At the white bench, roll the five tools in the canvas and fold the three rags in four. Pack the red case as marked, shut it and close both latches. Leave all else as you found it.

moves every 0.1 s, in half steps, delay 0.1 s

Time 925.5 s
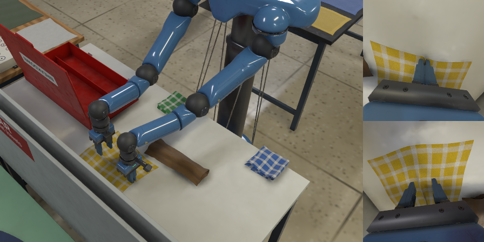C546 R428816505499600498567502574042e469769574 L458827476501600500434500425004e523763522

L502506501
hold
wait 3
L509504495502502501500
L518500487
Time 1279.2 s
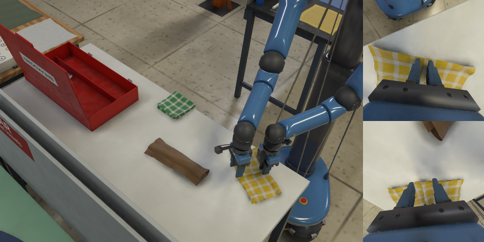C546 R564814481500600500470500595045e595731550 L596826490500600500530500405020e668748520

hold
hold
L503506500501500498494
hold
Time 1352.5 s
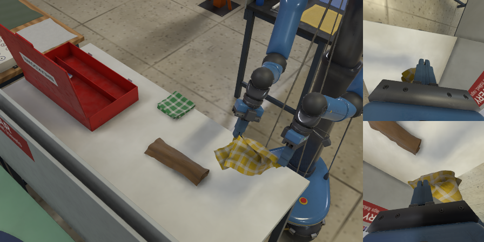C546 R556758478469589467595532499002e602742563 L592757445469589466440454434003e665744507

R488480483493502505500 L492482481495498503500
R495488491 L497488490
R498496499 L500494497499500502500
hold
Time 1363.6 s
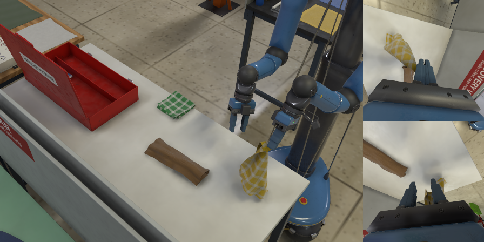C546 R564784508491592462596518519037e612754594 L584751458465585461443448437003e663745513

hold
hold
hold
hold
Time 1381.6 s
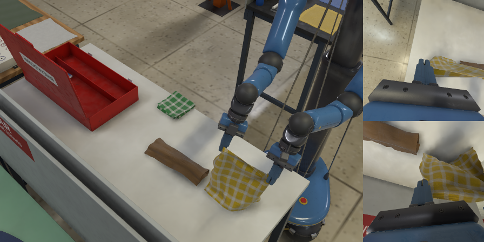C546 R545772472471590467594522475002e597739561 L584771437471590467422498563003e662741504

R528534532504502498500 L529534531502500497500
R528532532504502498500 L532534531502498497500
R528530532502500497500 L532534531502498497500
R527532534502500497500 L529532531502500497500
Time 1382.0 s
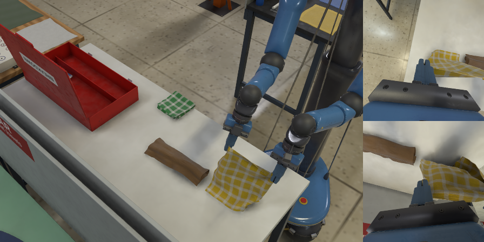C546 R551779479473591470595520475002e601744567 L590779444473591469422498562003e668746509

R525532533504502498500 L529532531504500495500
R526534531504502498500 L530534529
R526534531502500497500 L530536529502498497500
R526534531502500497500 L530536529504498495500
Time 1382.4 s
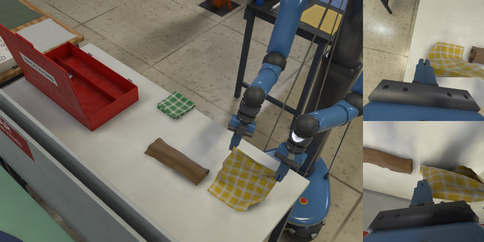C546 R557787486474593472595519475002e605748574 L596786451475592471422498563003e674749514

R525536530504500498500 L529536528504500495500
R525536530 L529538528502500497500
R525536530502502497500 L529538528502500497500
R525536530502502497500 L529536528502500497500
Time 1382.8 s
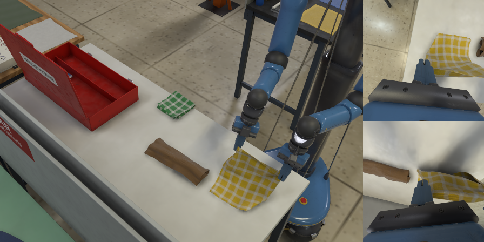C546 R563795493476594474596518476002e609751580 L602794457477594474422498563003e680752519

R523536529502500497500 L527536527502498497500
R525538530504500498500 L527538527502498497500
R525538530504500498500 L528538530502500497500
R525536530502500497500 L528538530502500497500
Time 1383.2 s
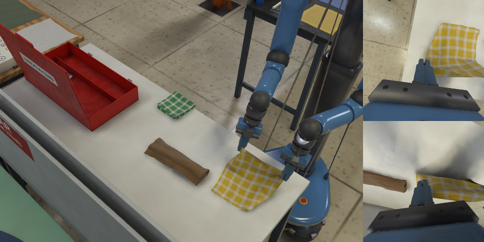C546 R569803499478595476596516476002e612753587 L608802463478595476422498562003e686753523

R523536532502502497500 L529538528502500497500
R525538530502502497500 L529538528504498495500
R525538530505500497500 L527538527504498495500
R525538530505500497500 L527540527505500494500
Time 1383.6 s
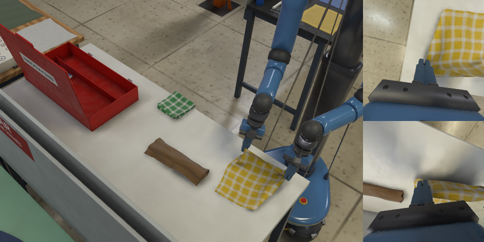C546 R575811505480596478596514476002e615754592 L614810470480596478422498562003e691755527

R523538529504500495500 L527540527505500494500
R522536527504500495500 L526536526504500495500
R521534525505502497500 L524534524504500495500
R517528521505502497500 L521528519504498495500
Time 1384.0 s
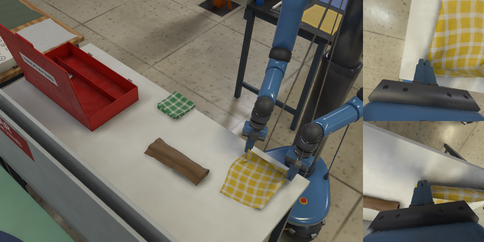C546 R580819511484597481597512477002e617755597 L619819475484597481422499562003e695755530

R512520517 L514520514502498497500
R507512511501500498500 L511512509
L506506502
L503502500
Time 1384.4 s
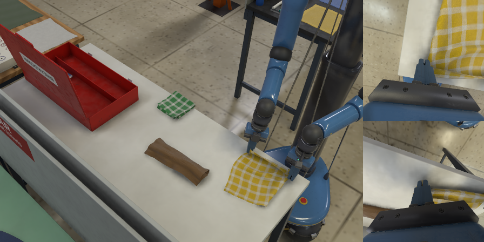C546 R583824514485598484597511477002e618755599 L622823479485597483422499562003e697755532

hold
R497498500 L501498498
R494488495 L498490496502492501500
R490476490499500502500 L493478489502484504500
R484466485498500503500 L487468484501476506500
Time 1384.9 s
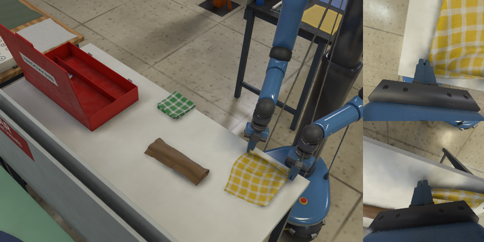C546 R582823514485598484597511477002e617755598 L622822478485597484420498560003e697755531

R481458482496500505500 L484460482501470508500
R481456479496500505500 L482456481503468510500
R481456479495500503500 L481456479503468510500
R481456479496502502500 L481456479501468508500
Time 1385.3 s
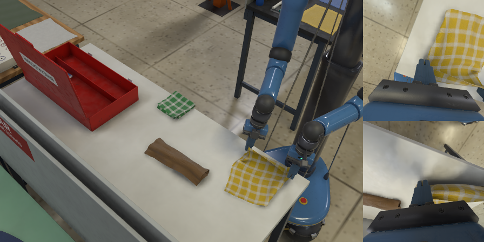C546 R579814510483597481597513477002e617755596 L618814475483597481410492543003e695755530

R482456478498500503500 L481456479501470508500
R483460479496500505500 L482458481503470510500
R483460479496500505500 L482460481504470511500
R484462482498500503500 L484464482504470511500
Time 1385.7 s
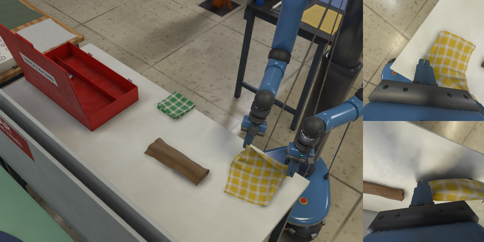C546 R575805505480596478596515477002e615754592 L614804470480596479403485520002e691755528

R484464482496500502500 L484464482504470511500
R484466482495500503500 L484466482504470511500
R484466482496500505500 L482466483504470511500
R484464482498500503500 L482464483504472511500
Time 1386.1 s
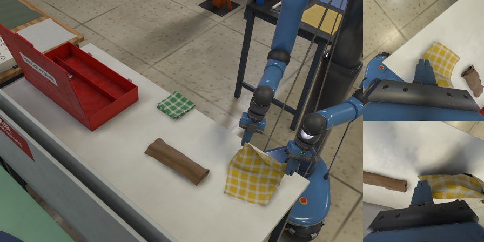C546 R571797501478594475596516476002e613753589 L610797466477595477403476496002e688754525

R484464482498500503500 L484464482504472511500
R482466483496500505500 L484466482504470511500
R484466482495500503500 L485466483504470511500
R485466483496500502500 L485464483504470511500
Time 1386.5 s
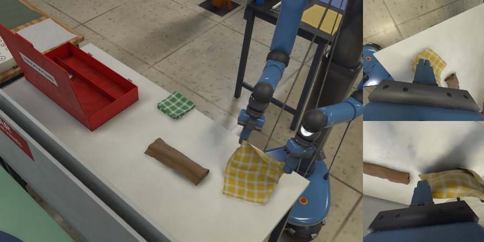C546 R567789497475593473595519476002e612752585 L606789462475593474409468474002e684753522

R485466483498500503500 L484464482504470511500
R484464482496500505500 L484466482506470512500
R484464482 L484466482506472512500
R485466483498500503500 L485466483506472512500
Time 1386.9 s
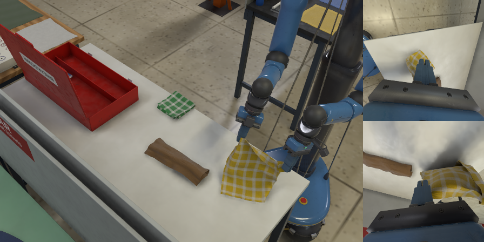C546 R564782493473592470595520475002e610751581 L603781458473592472421462452002e680752519

R487468484498500503500 L487466484506472512500
R486466486496500502500 L487468487506472512500
R486466486496500502500 L486466486507472513500
R486468486498500503500 L487466484507472513500
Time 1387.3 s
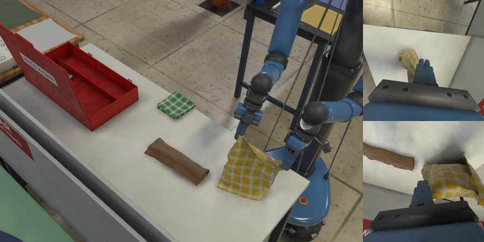C546 R560774489472591468595521475002e607749576 L600774454471591470437458435002e676750516

R487466484496502505500 L487466484507472513500
R487466484 L486466486507472513500
R487466484498500503500 L486466486506472512500
R486468486498500503500 L487466484506470512500
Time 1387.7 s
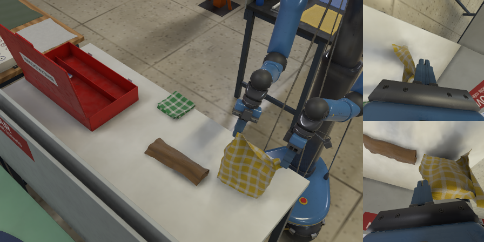C546 R557767486469589467594523474002e605747572 L596766451468589468458457420002e673749513

R486466486496500502500 L487468484507470513500
R487466484496500502500 L487468484506472515500
R488468486498500503500 L487468484507472513500
R490476490498500503500 L490472487507472513500
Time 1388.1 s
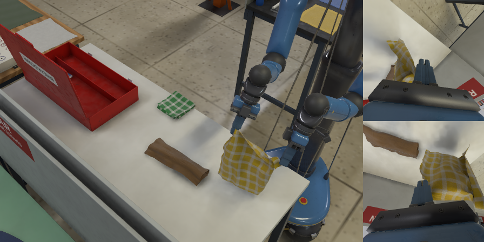C546 R554759483468588464593524474002e603745568 L593759447467588465481458411002e669746510

R492482491 L493482492508472512500
R497488495 L497490495508472512500
R498492499 L498494496511474512500
R498494499 L500494497511474512500
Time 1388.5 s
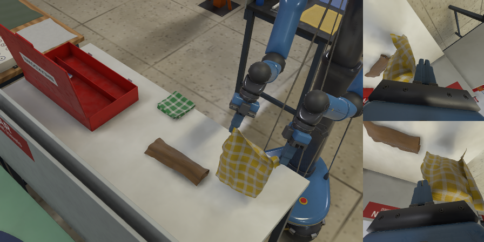C546 R552755480467587463593525473002e601743565 L592755445466587463506463407002e666745508

R498494496 L501494496511472512500
R498494496 L501494496511472512500
R497494498 L501494496510472513500
R497496498 L498494496510472513500
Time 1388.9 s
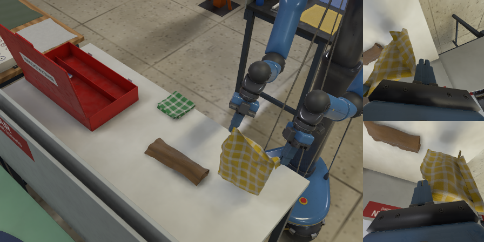C546 R552754480467587463593525473002e601743564 L592753444466587464528473408002e666744507

R498496499 L500494497510472510500
R498494499 L501494496510474510500
R498494499 L500496497510478510500
R498496499 L500496497508482509500
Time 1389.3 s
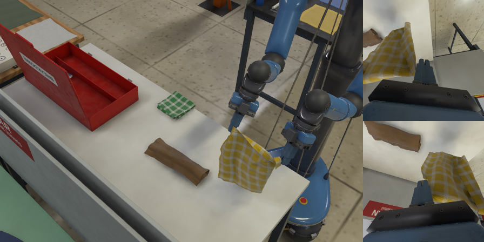C546 R551753479467587463593525473002e600742563 L591752443466586463549483415002e665744506

L501498496505484507500
hold
R499498502
L502498501
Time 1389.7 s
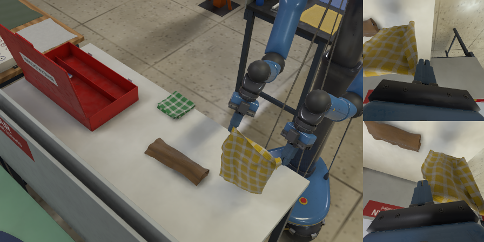C546 R551753479467587463593525473002e600742563 L591752443466586463559489420003e665744506

hold
hold
hold
hold
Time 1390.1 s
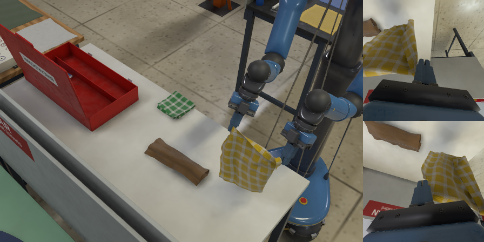C546 R551752479467587463593525473002e600742563 L591752443466586463559489420003e665744506

hold
hold
hold
hold
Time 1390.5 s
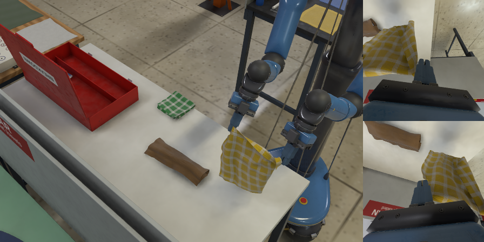C546 R551752479467587463593525473002e600742563 L591752443466586463559489420003e665744506

hold
hold
R504498501 L498512503502502501500
R508496499 L495526509500506503500
R512496497499500502500 L494536513500508503500
